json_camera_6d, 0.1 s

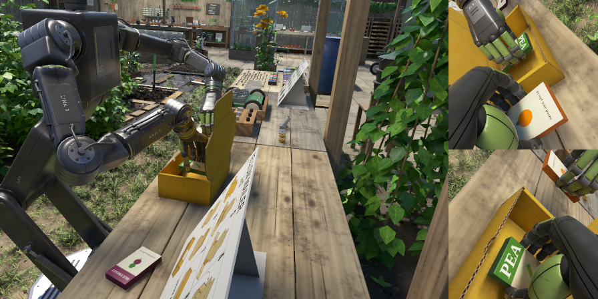R -104 47 1092, 6 94 34, 25 -34 91, 53, tips 15 13 124, 21 82 125, 4 82 125, -13 80 122, -27 79 109. L -57 -69 1256, 5 94 34, 17 -35 92, 53, tips 15 -13 124, 21 -81 126, 4 -81 126, -13 -81 122, -28 -78 109. Base. Camera 514, 5 -93 -37
{"right": {"position": [-0.104, 0.047, 1.092], "rotation": [-0.966, -0.031, 0.256, 0.251, -0.341, 0.906], "gripper": 0.053, "thumb": [0.015, 0.013, 0.124], "index": [0.021, 0.082, 0.125], "middle": [0.004, 0.082, 0.125], "ring": [-0.013, 0.080, 0.122], "little": [-0.027, 0.079, 0.109]}, "left": {"position": [-0.057, -0.069, 1.256], "rotation": [-0.985, -0.010, 0.174, 0.167, -0.348, 0.922], "gripper": 0.053, "thumb": [0.015, -0.013, 0.124], "index": [0.021, -0.081, 0.126], "middle": [0.004, -0.081, 0.126], "ring": [-0.013, -0.081, 0.122], "little": [-0.028, -0.078, 0.109]}, "base": [0.000, 0.000, 0.000]}

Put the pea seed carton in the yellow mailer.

{"right": {"position": [-0.106, 0.077, 1.103], "rotation": [-0.965, -0.022, 0.260, 0.251, -0.351, 0.902], "gripper": 0.038, "thumb": [0.014, 0.024, 0.123], "index": [0.021, 0.075, 0.125], "middle": [0.004, 0.079, 0.124], "ring": [-0.013, 0.078, 0.122], "little": [-0.027, 0.079, 0.109]}, "left": {"position": [-0.057, -0.069, 1.256], "rotation": [-0.985, -0.010, 0.174, 0.167, -0.349, 0.922], "gripper": 0.038, "thumb": [0.015, -0.024, 0.123], "index": [0.021, -0.074, 0.125], "middle": [0.004, -0.078, 0.125], "ring": [-0.013, -0.079, 0.122], "little": [-0.028, -0.078, 0.109]}, "base": [0.000, 0.000, 0.000]}
